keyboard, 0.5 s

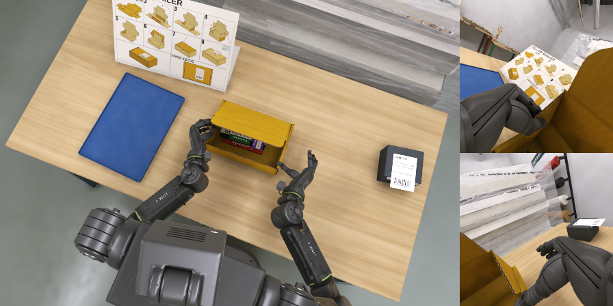R 212 1222 336, -27 49 83, 95 -3 32, 81, tips 12 -10 103, 18 90 104, 4 89 105, -10 90 102, -23 85 87. L -42 1228 457, 67 27 69, 72 0 -69, 0, tips 12 -30 104, 17 -43 106, 3 -42 105, -10 -44 102, -23 -44 91. Base. Camera 2165, 1 96 28, 100 -1 0

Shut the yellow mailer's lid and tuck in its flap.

R> d23 f5 w19 k9 q17 j5 L> x1
